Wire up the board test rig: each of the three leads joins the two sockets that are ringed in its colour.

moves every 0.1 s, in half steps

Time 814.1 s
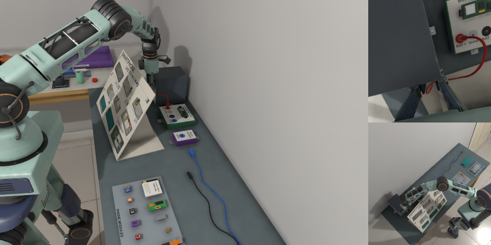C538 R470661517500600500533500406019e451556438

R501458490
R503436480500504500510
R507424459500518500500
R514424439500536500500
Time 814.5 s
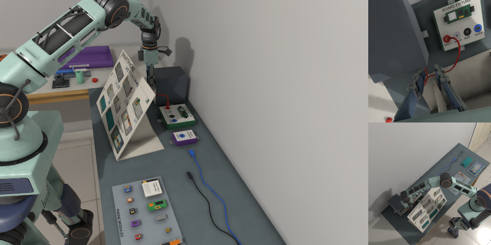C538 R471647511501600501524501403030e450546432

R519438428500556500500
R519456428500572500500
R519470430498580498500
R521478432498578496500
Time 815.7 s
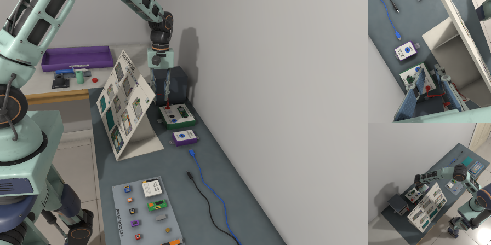C538 R486635465501599489400501493029e440519413

R529504432492578501500
R531506430492578503500
R531508432492578505500
R531510432492578505500
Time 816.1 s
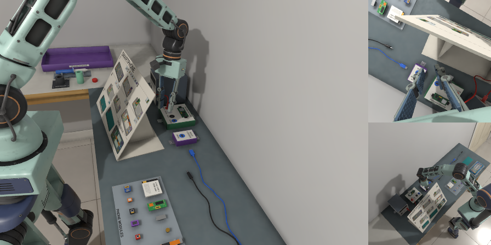C538 R492636450491599485414500551029e442520411

R531512432490578507500
R531512432491580509500
R533514431491578513500
R533516431491576515500
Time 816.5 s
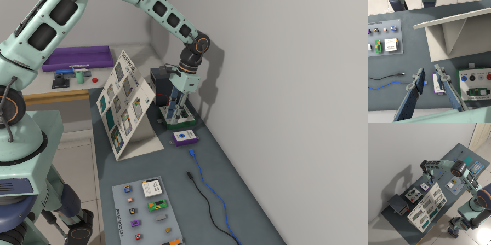C538 R499639435475596488457500591029e450524408

R533518431493576519500
R531520436497574520500
R533522435500574524500
R531524438502572526500
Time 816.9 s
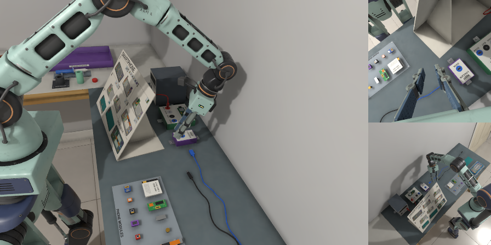C538 R506643421457590506513500599029e462532401

R534526439506570528500
R532528441510568527500
R532532443516566527500
R532536445520566527500
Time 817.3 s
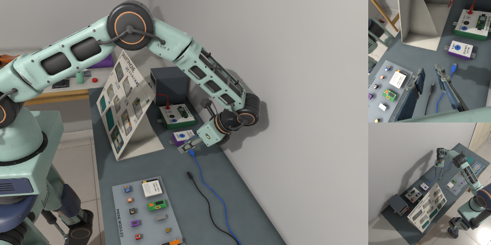C538 R513650408450578538561500579029e475544386

R530542448524564524500
R529548452526560522500
R525554462523550516500
R518556473519536511500
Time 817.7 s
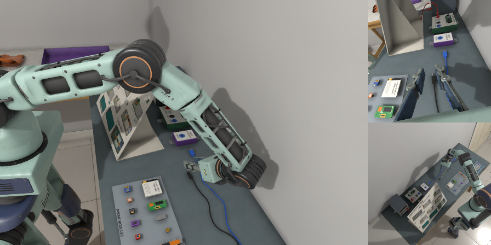C538 R519661399461561569588500548029e482558366

R511544485510520503500
R504526496502508500500
R500510502
hold
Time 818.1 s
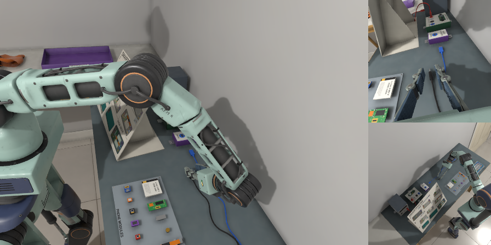C538 R520666398465559573590500543029e483563362

R500502500
hold
R500502500500500500491
R498512500
R496524502
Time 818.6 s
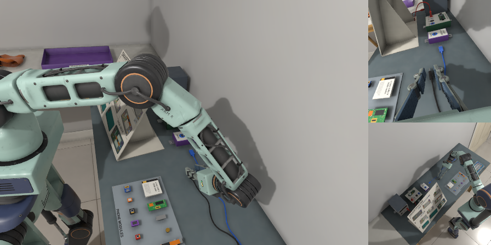C538 R520667397465559573590500543020e483564362

R496532502e507522508
R496534502
R498528502
R500516500
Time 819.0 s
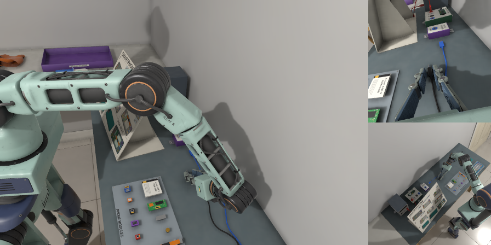C538 R519674398465558573590500543021e485569363

R500508498
hold
R500508498498500500480
hold
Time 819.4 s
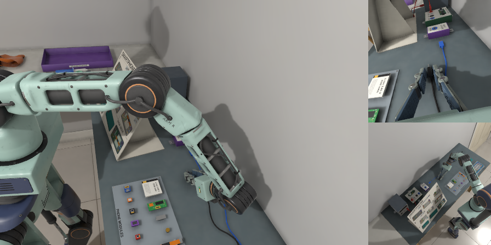C538 R519674398465558573590500543020e485570363

hold
hold
hold
hold
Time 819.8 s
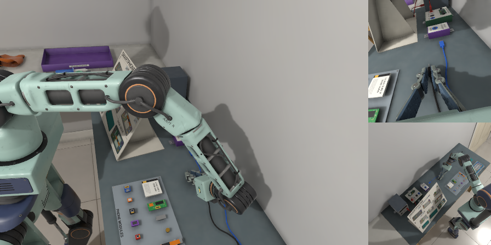C538 R519674398465558573590500543010e485570363

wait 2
R502496500
R500484500498496498500
R500468502485480491500
R500460504471462482500
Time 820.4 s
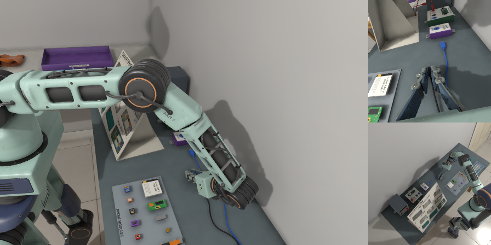C538 R519670398462562569588500548010e484565365

R499460510464446475500
R497466516466438470500
R496472522470436468500
R494474529475434466500
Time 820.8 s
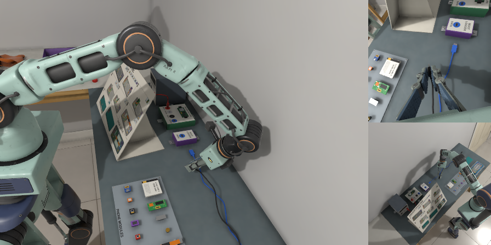C538 R518663401457584532559500581010e479551384

R495476534481430465500
R493478541485428465500
R490480549492430467500
R488480555498428468500
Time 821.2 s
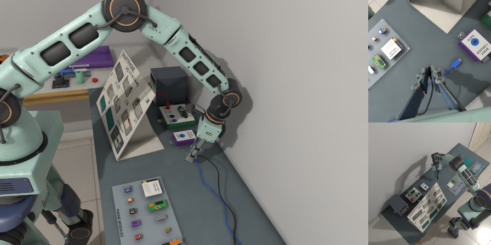C538 R517658410472596503509500600010e467537399

R488482559502426470500
R487484565506428473500
R483486571510428475500
R482486580512426477500
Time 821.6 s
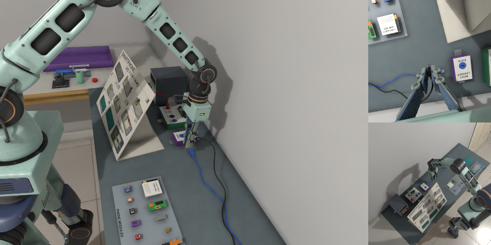C538 R514655424494600497454500589010e455527404

R480488582516426479500
R480490586521426480500
R478492588525430482500
R477494590527432486500
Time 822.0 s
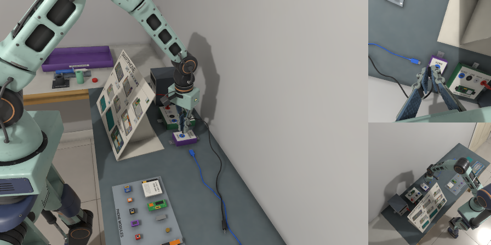C538 R509653443508599513414500551010e451521401

R477496592531430490500
R475500590534432494500
R475504592536436497500
R475506592538438501500
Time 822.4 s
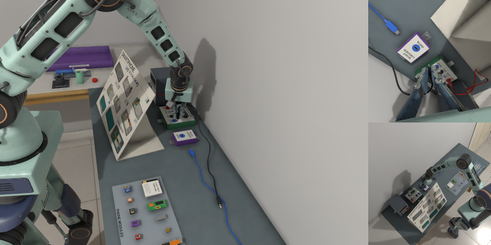C538 R503652463501593538400500502010e461526389

R478512582536442505500
R483514563533452508500
R489516541520472505500
R495516518508490501500
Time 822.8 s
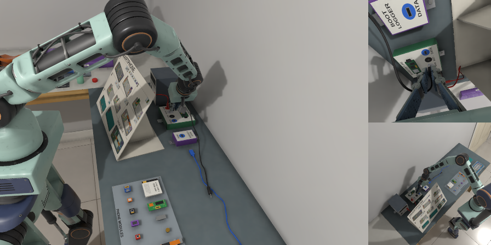C538 R500655478482582554405500467010e475544381

R496510506502498502500
hold
hold
hold
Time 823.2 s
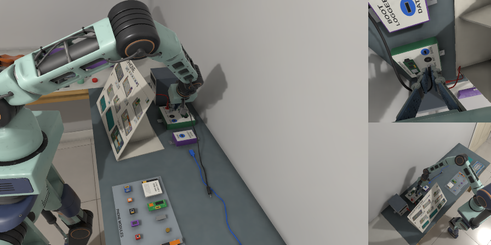C538 R499656478480581555406500466010e476545381

R500508498
R500514498
R500518500
R500518500500500498500
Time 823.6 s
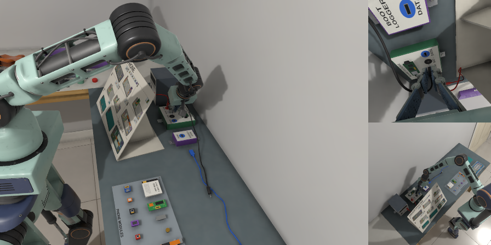C538 R499658478480581555406500467010e477547381

R498516500
R498516498
R500516498
R500520498
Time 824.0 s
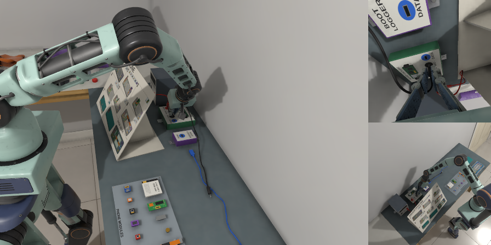C538 R499662478481581555406501467010e478549381

R498524498496500500500
R498526496494500500500
R498530496
R496530496494498502500
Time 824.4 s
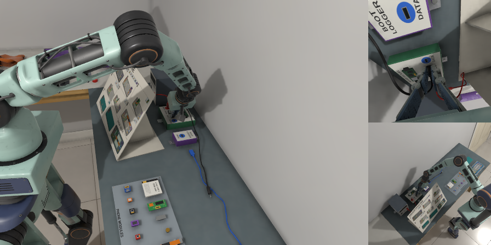C538 R499664478481581555406501467011e479551382

hold
hold
R498514498496500500500e497496510
R500502500500500500500e496494504
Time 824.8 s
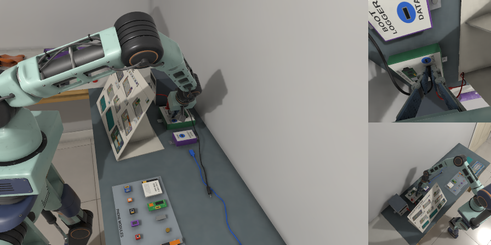C538 R499664478481581555406500466010e479551382

R502500500
R500500500500500500510
hold
R500500500
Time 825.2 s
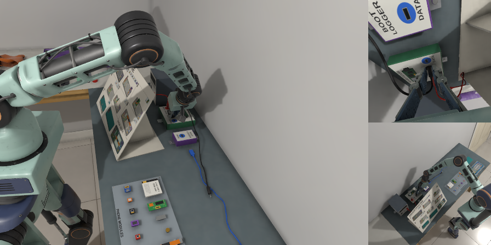C538 R499664478481581555406500467021e479550382

hold
hold
R502494498
R503488492
R508482473
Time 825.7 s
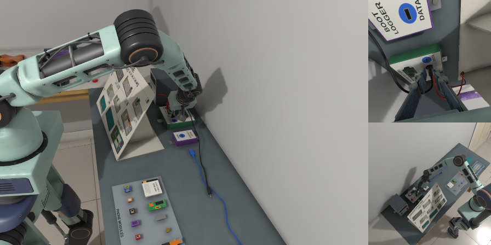C538 R500663478481581555406500466021e478549381

R515480453498500498509
R528484422490502497500
R537490397482502495500
R539496383477504494500
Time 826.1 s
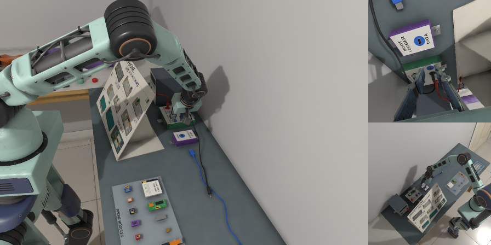C538 R505659462483585550405500468030e475543374

R541500379475506492500
R543502378473506492500
R545504376473508492500
R545504380473508494500
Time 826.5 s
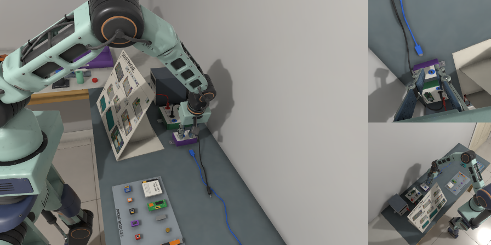C538 R514660435491594534404501472030e470535371

R545504378473508494500
R545504380473508494500
R545506380473510494500
R546508384471510494500
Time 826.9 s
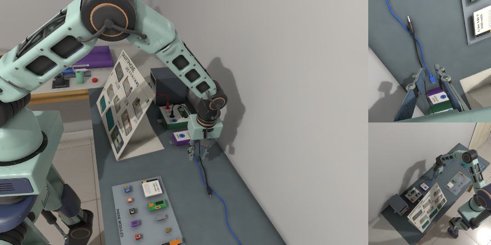C538 R524661408497599516402500479030e468532370

R544510390471508494500
R536516413476508496500
R524520440482506497500
R514520471488504497500
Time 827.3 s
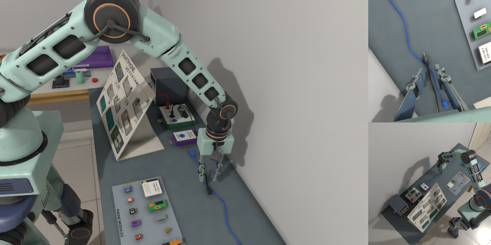C538 R531664389500600499401499485030e469534372

R505516490
R502508498
hold
hold
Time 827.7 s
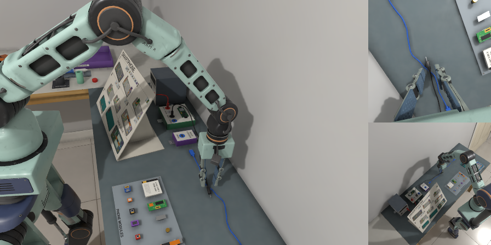C538 R532666387501600496401500486030e470535373

hold
R500510502500498500491
R502518504
R504524504
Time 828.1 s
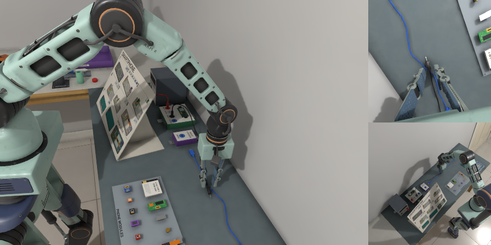C538 R532668388501600496401500485021e471537373

R504526502
R500520500
R498514500500500500494
R490506499
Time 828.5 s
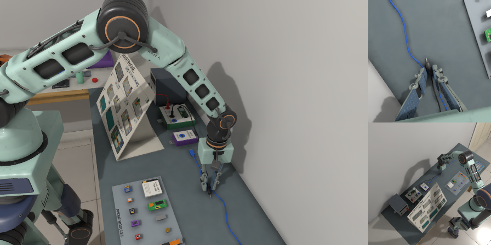C538 R533672388501600496401500485015e473539374

R480502497
R474498496
R474500496
R482504497
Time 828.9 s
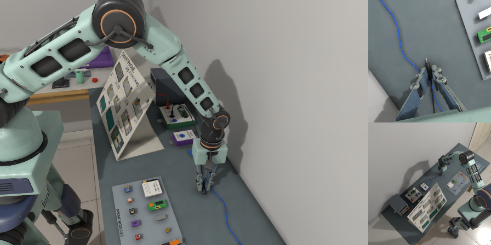C538 R528672387501600496401500485015e471537374

R494508498
R498510498
R500510500
R500506500
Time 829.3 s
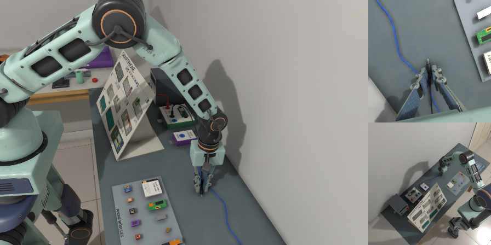C538 R527674387501600496401500485015e471537374

R500506500500500500485
hold
hold
hold
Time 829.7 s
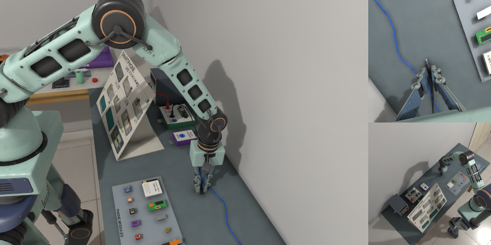C538 R527674387500600496401500485011e472537373

hold
hold
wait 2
R502498502
R500488504
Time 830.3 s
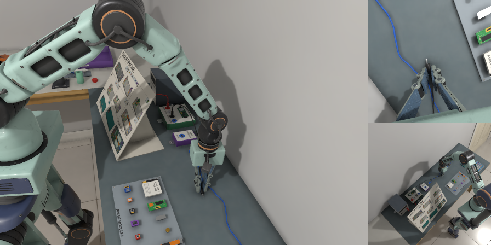C538 R527674387501600496401500485010e471537373

R495470512500496500500
R488456527500490500500
R478448556502478500500
R470442582502468498500
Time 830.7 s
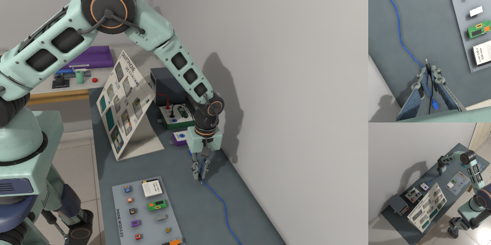C538 R523664396502600497404501473010e467531375

R463444597502464498500
R458450607502462498500
R454456612504462498500e467472539
R454458614504462498500
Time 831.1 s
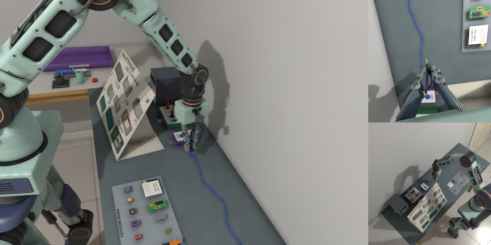C538 R514653419505600500415504447010e459523383

R452462612504460500500
R452466612504460500500
R450470614506462500500
R448472614506462500500
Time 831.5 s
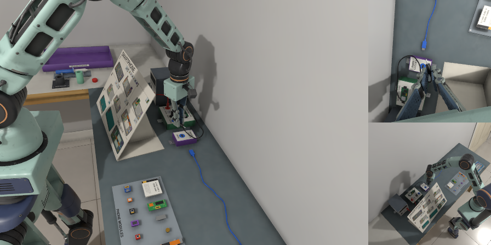C538 R503646444505600504435507424010e454520390

R448472612504462500500
R448474612504462500500
R446476612506460500500
R444478612506460500500
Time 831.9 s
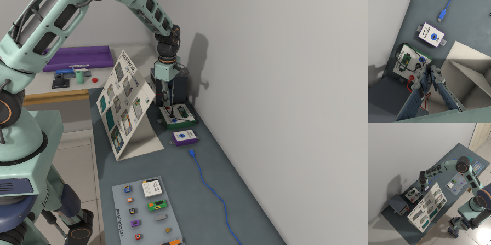C538 R492640469504600509460509409010e452521398

R444478612506462500500
R442480615504462502500
R444482610504460502500
R442486611506460502500
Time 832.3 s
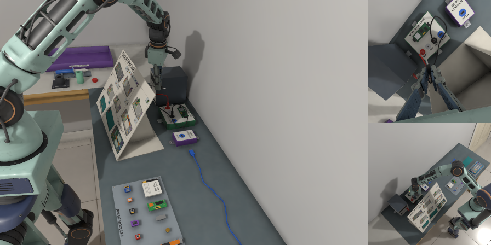C538 R479635494500599512489512401010e453527409

R440488611506460502500
R438490611506460502500
R440494609506460502500
R445500598506460502500
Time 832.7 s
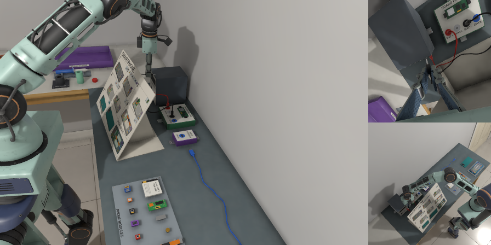C538 R466634517494599514519515403010e452537423

R454506578504468502500
R470510552504478502500
R482510529504488500500
R493508513502496500500
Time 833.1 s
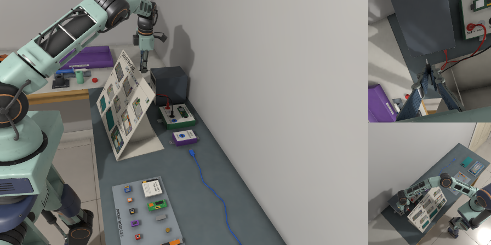C538 R460636528491598515533517407010e450546433

R498506504
hold
R500500500
hold
